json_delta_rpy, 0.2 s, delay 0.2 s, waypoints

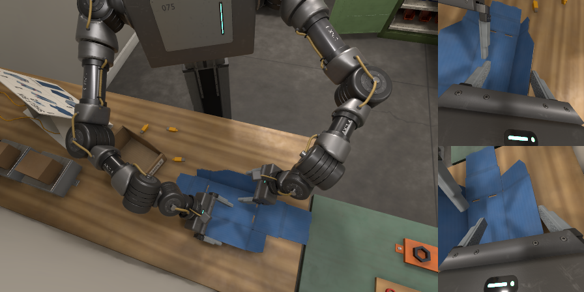R 629 -1 48, 25 62 -74, 91 -42 -5, 110. L 531 88 79, -27 -61 -74, -91 42 -1, 83. Base. Camera 789 33 843, -48 -2 -88, 11 99 -8

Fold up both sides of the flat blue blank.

{"right": {"position": {"x": -0.8, "y": 0.9, "z": 0.1}, "rotation": {"roll": -0.2, "pitch": -0.3, "yaw": 0.5}}, "left": {"position": {"x": -4.5, "y": 2.3, "z": -2.5}, "rotation": {"roll": 0.1, "pitch": 0.0, "yaw": 0.1}, "grip": 0.20}, "base": {"forward": -0.1, "left": 0.0, "turn_left": 0.0}}
